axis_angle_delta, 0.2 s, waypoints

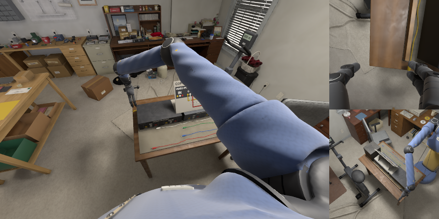R 957 97 84, 13 -3 -99, -99 0 -13, 127, tips 0 -76 177, 15 74 178, -15 74 179. Base. Camera 136 -20 810, 65 -15 -75, -23 -97 0

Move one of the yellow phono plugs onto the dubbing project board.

position: -0.2 1.0 0.1; rotation: -0.97 0.24 0.01 1.5; gripper: 11.3; thumb: 0.0 0.6 0.0; index: 0.0 -1.1 0.0; middle: 0.0 -1.0 0.0
base: 0.0 0.0 -0.1
